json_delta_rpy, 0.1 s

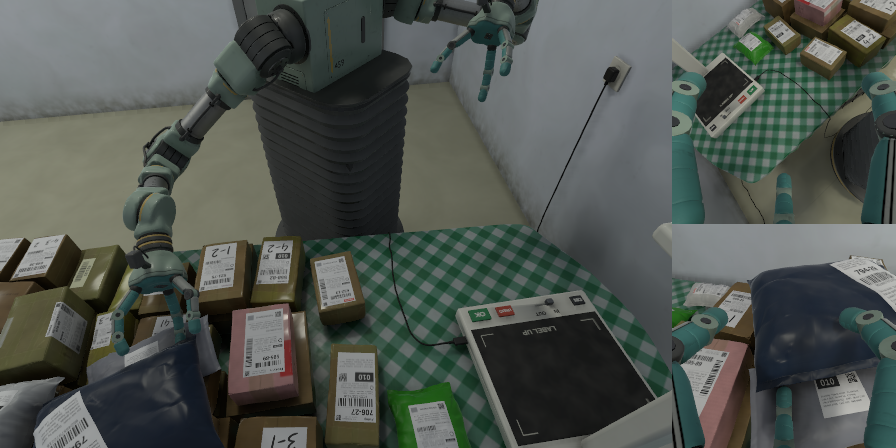R 303 -719 241, 79 -48 -37, -61 -65 -46, 110, tips 0 -64 147, 54 31 147, -54 32 147. L 425 21 427, 18 -75 -64, -89 -39 21, 142, tips 0 82 147, 71 -41 147, -71 -41 147. Camera 725 -704 798, -49 47 -73, 74 67 -7

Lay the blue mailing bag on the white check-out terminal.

{"right": {"position": {"x": 7.2, "y": -4.2, "z": 1.4}}}
